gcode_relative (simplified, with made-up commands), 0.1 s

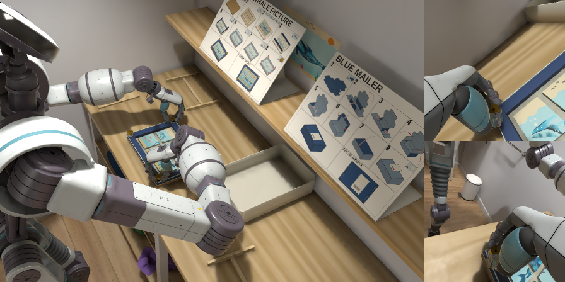R 448 103 54, 0 -2 -100, -64 77 -1, 13, tips 22 41 153, 33 73 154, 9 76 154. L 650 394 55, 0 1 -100, -99 17 0, 13, tips 23 -42 152, 34 -77 155, 8 -74 153. Base. Camera -25 -972 1342, 40 61 -68, 86 -51 5

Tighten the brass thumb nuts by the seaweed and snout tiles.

T1 G91 G1 X-0.6 Y-0.3 Z0.1 A-0.2 B0.3 C-8.5 S0.3
T1 M100 (middle) 0.0 1.5 1.3
T2 G91 G1 X0.7 Y0.4 Z0.3 A0.0 B0.3 C-8.1 S0.0
T2 M100 (thumb) -0.9 0.9 0.0
T2 M100 (index) 0.0 -1.6 0.3
